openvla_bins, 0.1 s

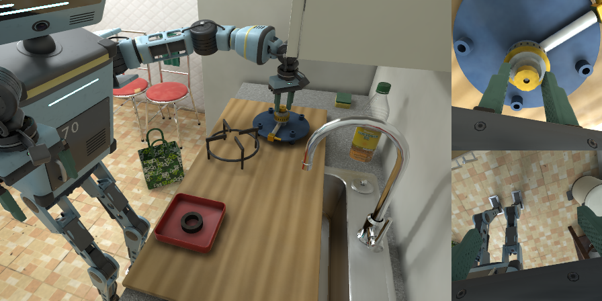R -345 80 564, 2 79 62, -41 57 -71, 110. L 210 -159 1073, 1 78 63, -96 19 -22, 36. Base. Camera 669, -2 -79 -62

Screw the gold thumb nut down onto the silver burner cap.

128 128 128 128 128 128 255 128 128 129 127 103 110 1 128 128 128
